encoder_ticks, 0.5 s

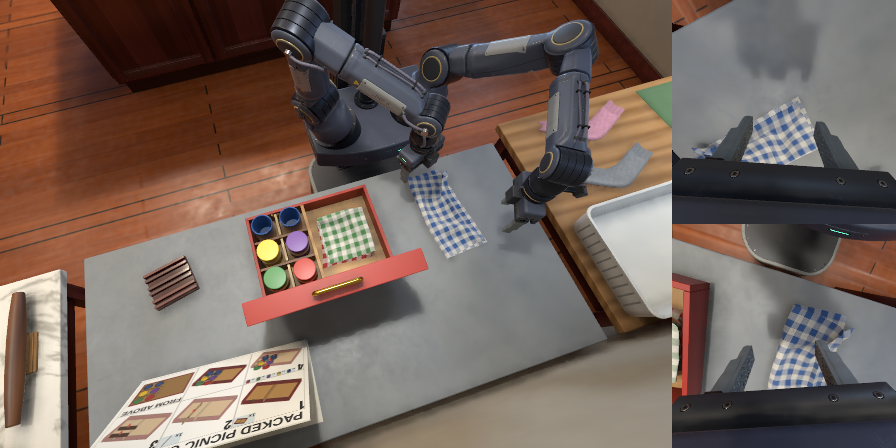R joints -32 24 9 106 -18 63 30, 354 -4 926, 0 6 -100, -36 93 5, 70. L joints 18 45 50 72 -48 86 -85, 552 169 926, 0 -6 -100, 89 -46 3, 70. Torso joints 409. Base. Camera 758 -345 1730, -36 10 -93, 30 95 -2
1681,2316,2148,3250,1839,2769,2388,70,2247,2556,2611,2872,1507,3023,1083,70,409,0,0,2048

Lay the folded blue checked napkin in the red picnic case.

1749,2334,2184,3213,1819,2776,2125,70,2278,2503,2613,2958,1552,2986,1190,70,409,0,0,2048
